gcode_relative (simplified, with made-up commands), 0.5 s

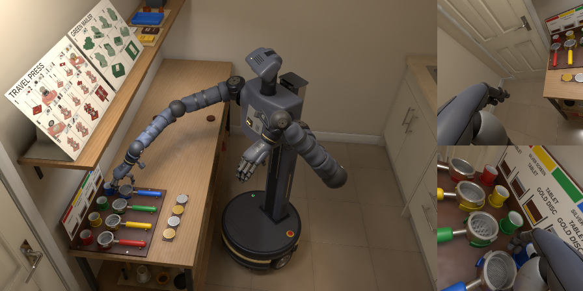R 760 -235 70, 0 0 -100, 100 -1 0, 69, tips 15 4 124, 24 88 125, 6 89 125, -10 40 66, -22 39 60. L 420 351 484, 0 0 -100, -100 0 0, 96, tips 15 12 123, 21 -106 124, 4 -106 125, -13 -107 122, -28 -104 102. Base. Camera 1041 1074 1440, -41 -63 -66, -83 56 -1

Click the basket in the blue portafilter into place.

T1 G91 G1 X-1.5 Y0.4 Z-2.3 A0.0 B0.0 C0.0 S39.0
T1 M100 (thumb) 1.1 14.0 -0.9
T1 M100 (index) -1.0 -8.0 0.1
T1 M100 (middle) 0.0 -8.7 -0.6
T1 M100 (ring) 0.0 -0.1 -2.8
T1 M100 (little) 0.6 -0.5 -1.6
